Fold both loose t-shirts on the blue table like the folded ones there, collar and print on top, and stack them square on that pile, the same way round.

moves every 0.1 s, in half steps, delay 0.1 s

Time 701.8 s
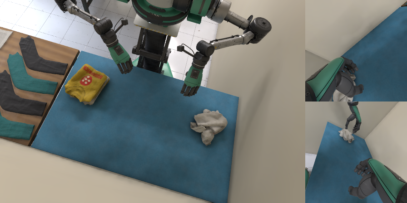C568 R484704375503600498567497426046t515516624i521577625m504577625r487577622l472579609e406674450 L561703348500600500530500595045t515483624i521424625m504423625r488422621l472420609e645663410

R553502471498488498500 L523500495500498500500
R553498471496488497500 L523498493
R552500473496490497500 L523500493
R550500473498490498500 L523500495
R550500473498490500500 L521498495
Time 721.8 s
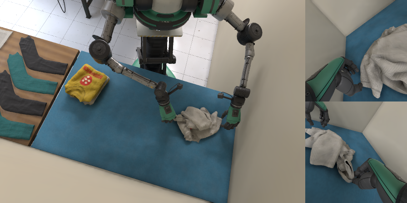C568 R545743319506600503543500410000t514543625i524552626m505548623r487547622l472549609e457680378 L626747315500600500508500600034t515478624i521429626m504428625r488428621l472426609e649683421

L494504503500514500500
L494504501500512500500
L494504501500512500500
L496506501500512500500
L498508502500508500500
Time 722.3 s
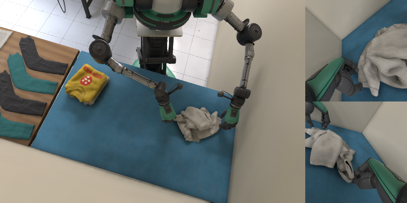C568 R545743319506600503543500410000t514543625i524552626m505548623r487547622l472549609e457680378 L625749316500600500520500598034t515478624i521429626m504428625r488428621l472426609e649683420

L500512502500504500500
L500516502500504500500
L498516500
L498514500
L500508500
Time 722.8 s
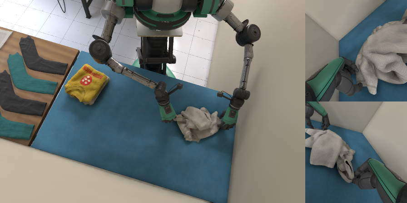C568 R545743319506600503543500410000t514543625i524552626m505548623r487547622l472549609e457680378 L625752316500600500524500597034t515478624i521429626m504428625r488428621l472426609e648685420

hold
hold
L500506500
L500508500
L500508502i500499500
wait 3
L500506502
